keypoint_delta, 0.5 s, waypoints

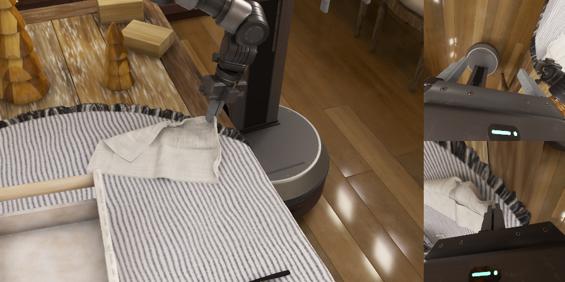R 32 983 1149, -28 95 -12, 81 30 50, 2. L 345 685 1239, 0 100 0, -92 0 -40, 110. Camera 1037, 2 68 73, 100 -3 0

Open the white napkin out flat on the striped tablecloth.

R517527512490496499499500499 L500500500
